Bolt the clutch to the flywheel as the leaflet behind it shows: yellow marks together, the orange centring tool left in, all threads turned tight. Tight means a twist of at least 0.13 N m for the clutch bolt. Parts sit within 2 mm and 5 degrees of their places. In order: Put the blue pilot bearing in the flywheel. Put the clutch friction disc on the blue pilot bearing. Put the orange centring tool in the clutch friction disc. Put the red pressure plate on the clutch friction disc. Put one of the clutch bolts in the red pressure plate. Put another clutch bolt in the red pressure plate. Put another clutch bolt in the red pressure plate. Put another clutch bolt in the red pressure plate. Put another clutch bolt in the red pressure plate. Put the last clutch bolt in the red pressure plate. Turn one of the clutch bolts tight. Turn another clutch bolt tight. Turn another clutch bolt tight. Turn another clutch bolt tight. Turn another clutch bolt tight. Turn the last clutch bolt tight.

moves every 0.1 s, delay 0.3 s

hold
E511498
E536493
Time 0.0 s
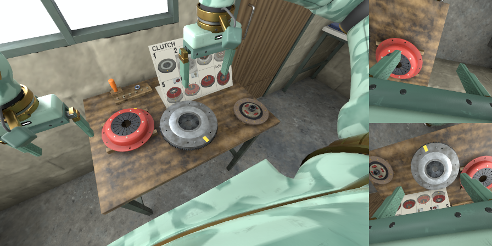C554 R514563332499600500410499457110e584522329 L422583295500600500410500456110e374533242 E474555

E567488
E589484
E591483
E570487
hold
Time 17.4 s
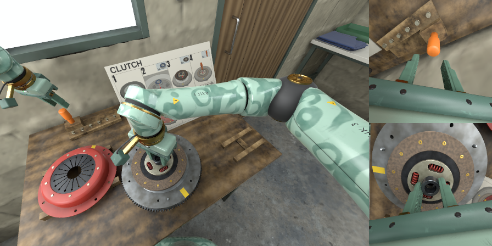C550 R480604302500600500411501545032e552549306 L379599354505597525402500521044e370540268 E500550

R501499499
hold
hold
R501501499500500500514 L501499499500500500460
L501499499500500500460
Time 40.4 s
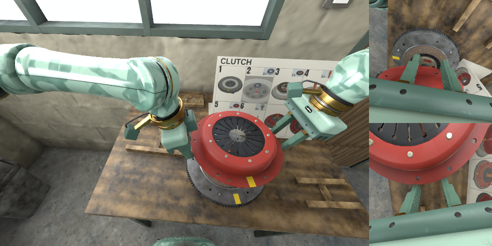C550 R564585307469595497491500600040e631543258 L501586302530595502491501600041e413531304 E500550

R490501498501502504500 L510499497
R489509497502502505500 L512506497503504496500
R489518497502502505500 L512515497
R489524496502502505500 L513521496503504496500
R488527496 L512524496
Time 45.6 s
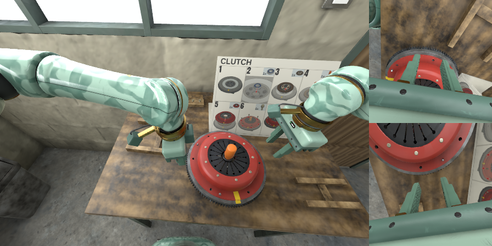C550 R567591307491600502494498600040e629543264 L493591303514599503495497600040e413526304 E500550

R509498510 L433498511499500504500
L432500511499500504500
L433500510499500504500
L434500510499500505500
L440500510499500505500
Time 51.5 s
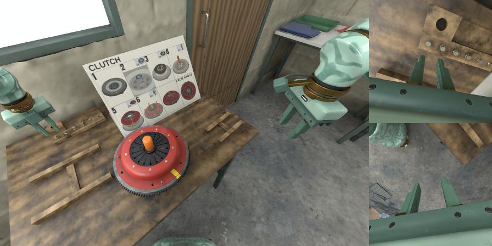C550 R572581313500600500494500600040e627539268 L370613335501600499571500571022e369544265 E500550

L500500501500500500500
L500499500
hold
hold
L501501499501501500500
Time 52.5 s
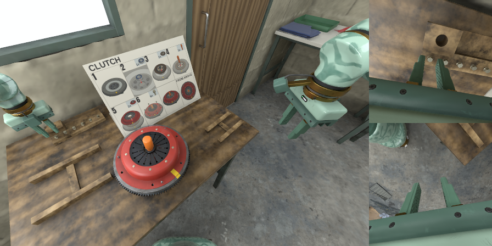C550 R572581313500600500494500600040e627539268 L368617336500600500575500566022e369545266 E500550

hold
hold
hold
L500500499
hold
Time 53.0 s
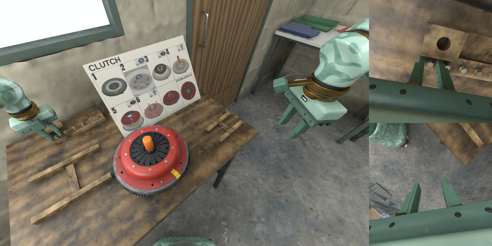C550 R572581313500600500494500600040e627539268 L368621336500600500575500566022e370547266 E500550

L500500499500500500478
L500499500
hold
hold
L501490499500501500500
L502473499500502500500
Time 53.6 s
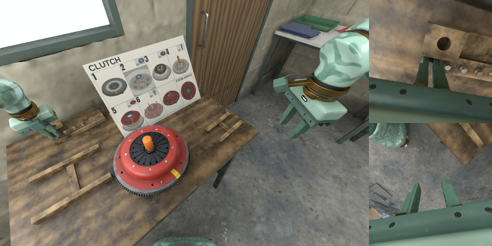C550 R572581313500600500494500600040e627539268 L368621336500600500575500566009e370547266 E500550

L508455499500506500500
L518444498500511500500
L531445498500516500500
L544454497499518500500
L556470496499519500500e504488510
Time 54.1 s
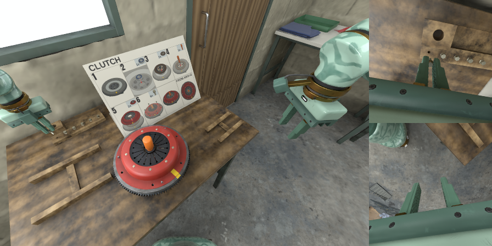C550 R572581313500600500494500600040e627539268 L371606335500600501580499560009e368542264 E500550

L565485496499518500500
L569495495499517500500
L571500495499517500500
L570500495499517499500
L570500495499517499500
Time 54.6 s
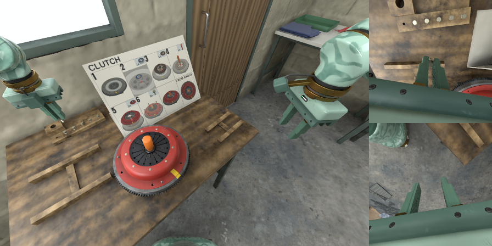C550 R572581313500600500494500600040e627539268 L400592334499600501595500531009e370537268 E500550

L570500496500517499500
L570500496500517500500
L569500496500517500500e536497536
L569500495500517499500e540496535
L569499496500517499500
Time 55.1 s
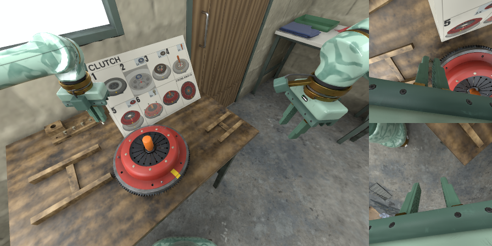C550 R572581313500600500494500600040e627539268 L435592332499600501600501502009e382537285 E500550

L569499496500516499500
L569499496500516500500
L568500496501517500500
L560507497501516499500
L544521498501515499500
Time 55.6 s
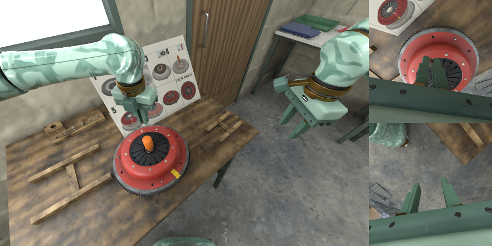C550 R572581313500600500494500600040e627539268 L471592330499600500596501472009e406536301 E500550

L526529499500511499500
L511529500500507499500
L503521500
hold
hold
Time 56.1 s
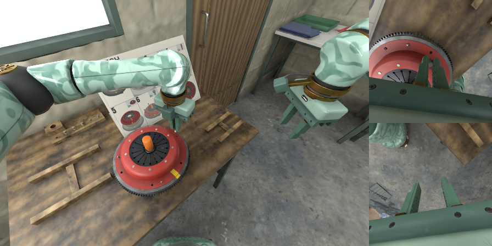C550 R572581313500600500494500600040e627539268 L491602329499600500587500451009e424544307 E500550

hold
hold
L499501501
L498503501
L499504501
L499505500
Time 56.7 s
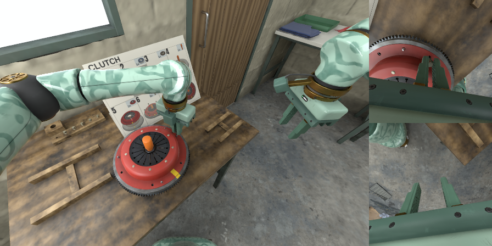C550 R572581313500600500494500600040e627539268 L492604330500600500587500451009e424546306 E500550

L500506500
L500507499
L500506499
L500505500
L500503500
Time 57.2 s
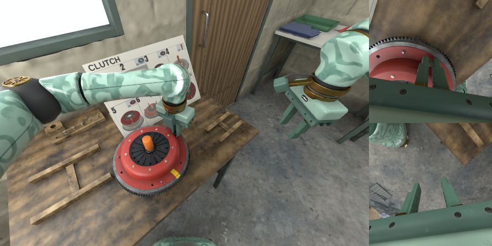C550 R572581313500600500494500600040e627539268 L491607330500600500587500451009e424548306 E500550

hold
hold
L500500500501500500511
hold
hold
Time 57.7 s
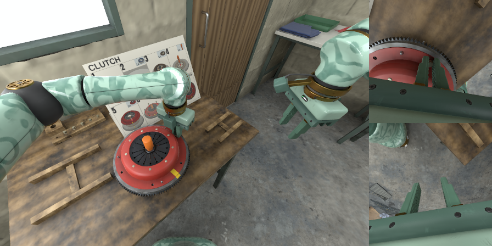C550 R572581313500600500494500600040e627539268 L491609330500600500587500451009e424549306 E500550

hold
L499496500
L497483500500498500500
L493467500500495500500
L482455501500490500500
L468452502499485500500
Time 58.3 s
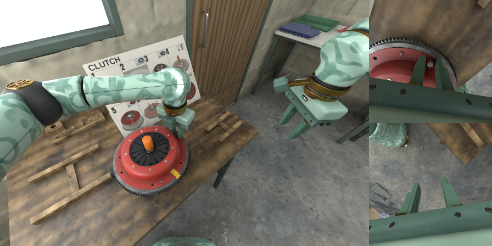C550 R572581313500600500494500600040e627539268 L491608330500600501587501451020e423548306 E500550

L452467504499483500500
L439484506499483500500
L433496506499483500500
L432498506500483500500
L433499506500484501500
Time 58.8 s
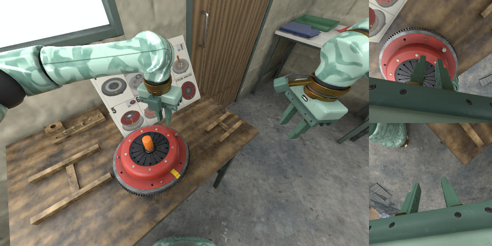C550 R572581313500600500494500600040e627539268 L476589331500600501596500471020e407535302 E500550

L433500506499484501500
L433500506499483500500
L433500506500483500500
L433500506500484501500
L433500507500484501500
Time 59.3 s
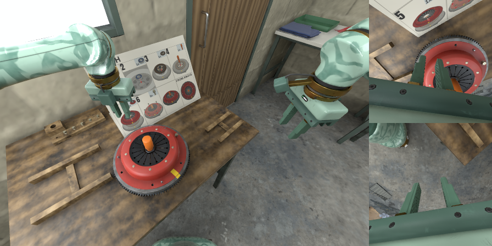C550 R572581313500600500494500600040e627539268 L441588335500600500600500500020e384535287 E500550

L434499507500484501500
L434500506500484501500
L435503506500484500500
L436510506500483500500e491501485
L447527505501482501500
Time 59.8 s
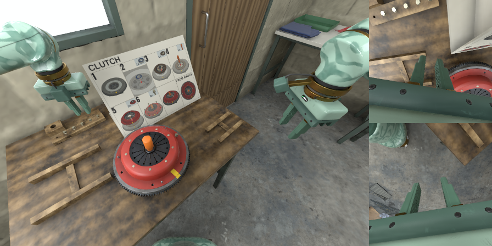C550 R572581313500600500494500600040e627539268 L407588338500600500596500529020e373536273 E500550

L460543504501483501500
L473549503500485501500
L481546502500488500500
L487537502501491500500
L492527501501494501500
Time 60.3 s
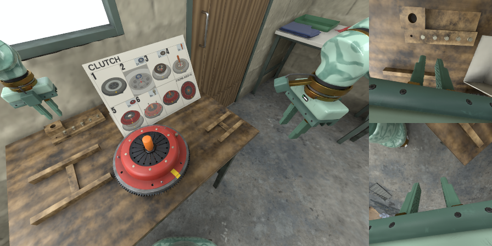C550 R572580312500600500494500600040e627539268 L379601340500600500582500557020e371541270 E500550

L496514501501497501500
hold
hold
hold
hold
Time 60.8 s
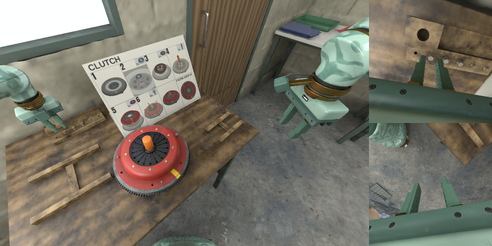C550 R572580312500600500494500600040e627539268 L374615341500600500575500566020e372545271 E500550

hold
L501500500
L502500500
hold
L501499500
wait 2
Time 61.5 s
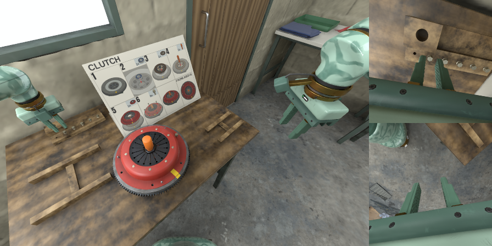C550 R572580312500600500494500600040e627539268 L374615341500600500575500566020e372545271 E500550

L499501499
L499503499
L499507499
L500510500
L500511500
L500509500
L500505499
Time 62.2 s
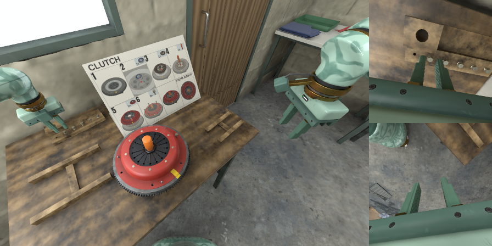C550 R572580312500600500494500600040e627539268 L374617341500600500575500566020e372547271 E500550

hold
hold
hold
L500500500500500500480
hold
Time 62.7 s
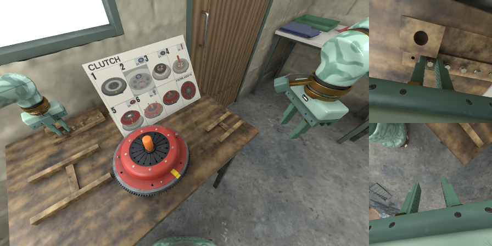C550 R572580312500600500494500600040e627539268 L374621341500600500575500566020e373548271 E500550

hold
hold
L500496500
L501481500
L504463499500501500500
L513447499e496478497
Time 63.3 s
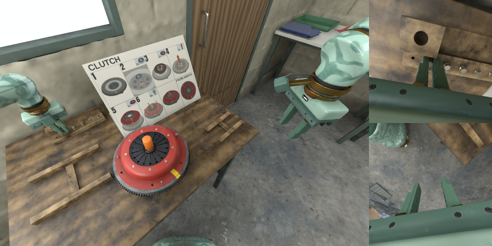C550 R572580312500600500494500600040e627539268 L374621341500600500575500566009e373548271 E500550

L522440499499502500500
L533441499499503499500
L542448498499504499500
L554466498499504500500
L565483497499504500500
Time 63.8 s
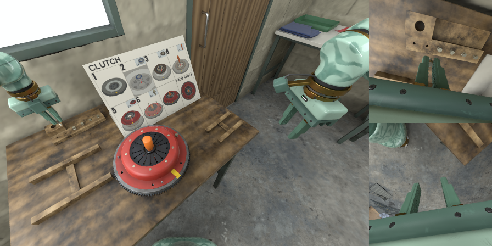C550 R572581313500600500494500600040e627539268 L380599341500600501576500565009e371539270 E500550

L571495497499503500500e516491523
L571498498499503499500
L571500498499503499500
L570500497500504499500
L570500497500503500500
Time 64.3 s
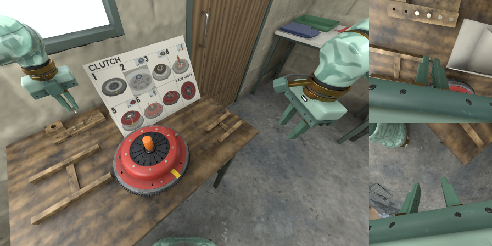C550 R572581313500600500494500600040e627539268 L411587341499600500580500560009e377533279 E500550

L570500497500503500500
L569504498500503500500
L564511498500504499500
L547525498500503499500
L529537499501503499500
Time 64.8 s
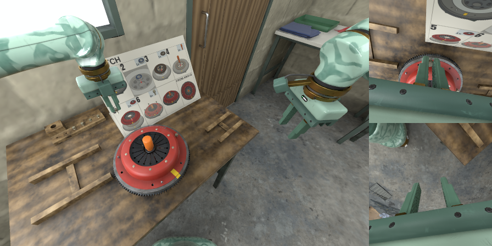C550 R572581313500600500494500600040e627539268 L447587340499600500584501555009e395531295 E500550

L513537499
L505529500
L501516499
hold
hold
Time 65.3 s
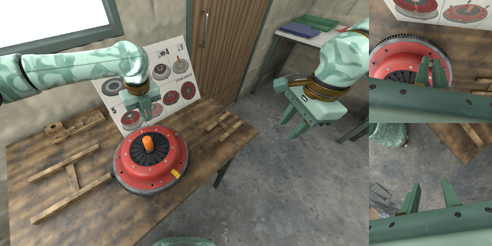C550 R572581313500600500494500600040e627539268 L465601339500600500586500551009e405540301 E500550

hold
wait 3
L499499500
hold
hold
L500500499
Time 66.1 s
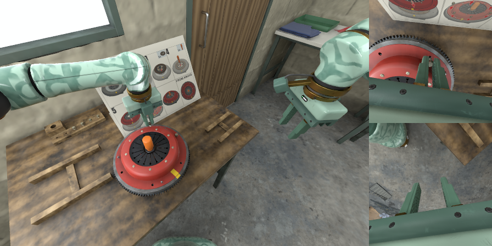C550 R572581313500600500494500600040e627539268 L465604339500600500586500551009e405541301 E500550

hold
L500501499
L500503499
L500504499
L500505499
L500506499
L500507499
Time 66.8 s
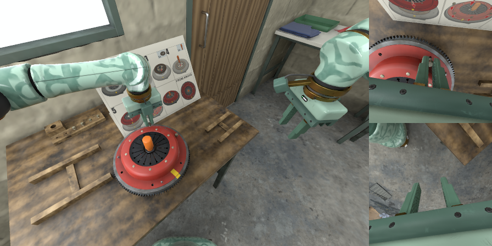C550 R572581313500600500494500600040e627539268 L465605339500600500586500551009e405542301 E500550

L500506499
L500505499
L500504500
hold
hold
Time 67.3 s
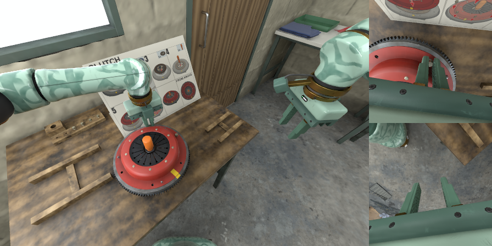C550 R572581313500600500494500600040e627539268 L465608339500600501586500551009e405544301 E500550

hold
L500501499500500500511
hold
hold
hold
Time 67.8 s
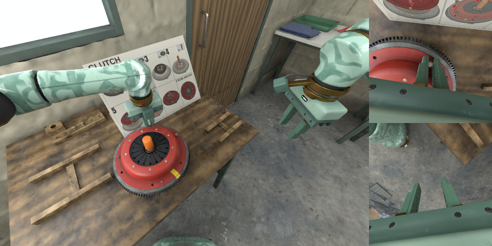C550 R572581313500600500494500600040e627539268 L465609339500600500586500551014e405544301 E500550

L498497499
L491488498500497500500
L480480496500492500500
L461484492500486500500
L444494487499481500500e457490473
L434499485499479500500e452492465
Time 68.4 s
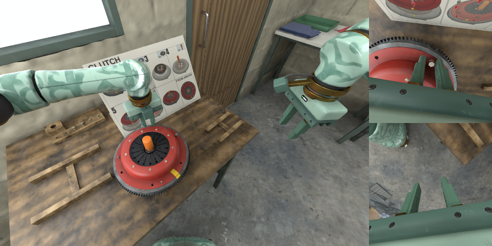C550 R572581313500600500494500600040e627539268 L461605338500600501583500556020e402542299 E500550

L433500485499478500500
L434500486499478500500
L433500486499478500500
L432500485499478501500
L433500487500477501500
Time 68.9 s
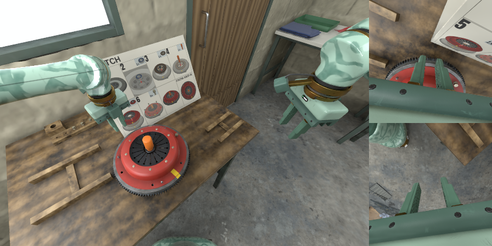C550 R572580312500600500494500600040e627539268 L434603332500600500561499579020e379538281 E500550

L434500496500477501500
L436500508499476500500
L446502527499476500500
L457507542500476501500
L470518542500478501500e518504532
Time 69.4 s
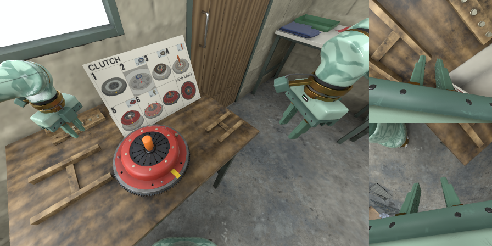C550 R572580313500600500494500600040e627539268 L399603328500600500524500597020e367538263 E500550

L480528532501481501500
L488530520501486501500
L494525510501491501500
L498514505
L500505502501499501500
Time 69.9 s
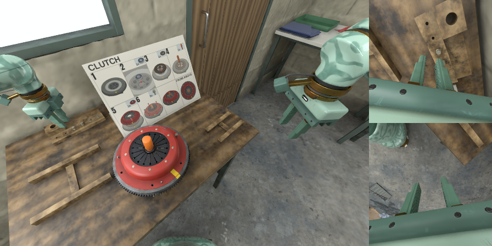C550 R572581312500600500494500600040e627539268 L381612344501600499486501599020e375542275 E500550

hold
hold
L502504500
L503508501501500500500
L502510501
